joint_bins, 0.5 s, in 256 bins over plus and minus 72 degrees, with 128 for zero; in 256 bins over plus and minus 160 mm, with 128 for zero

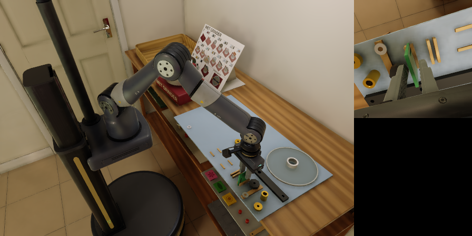R joints 54 57 64 0 59 -54, 396 -452 69, 0 0 -100, 0 100 0, 22. Torso joints 515. Base. Camera -44 -858 841, 31 70 -65, 89 -46 -7

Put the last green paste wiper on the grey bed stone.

128 128 128 128 128 128 1 128 128 128 128
